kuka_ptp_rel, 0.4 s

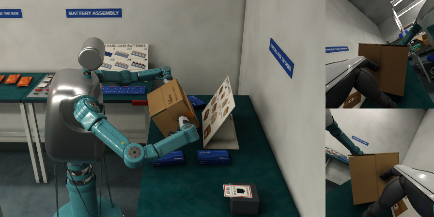R joints 60 43 -37 78 124 -74 -52, 538 -167 137, -16 61 -78, 31 78 55, 96, tips 16 -12 123, 20 103 125, 5 106 125. L joints 71 39 -42 53 128 -93 -66, 560 234 138, -22 -58 -78, -22 81 -54, 96, tips 16 12 123, 21 -103 125, 4 -107 126. Torso joints 223. Base. Camera 174 -1745 1066, 16 88 -45, 98 -18 -1

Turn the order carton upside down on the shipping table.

R: PTP_REL {A1 -4.67, A2 3.69, A3 2.83, A4 11.43, A5 -9.09, A6 9.03, A7 -15.63}
R: SET_index({index_x 0.8, index_y 2.7, index_z -0.9})
L: PTP_REL {A1 -6.77, A2 5.72, A3 3.94, A4 15.87, A5 -5.26, A6 11.60, A7 -16.86}
L: SET_index({index_x 0.0, index_y -1.3, index_z -0.1})
SET_torso({t1 -1.3})
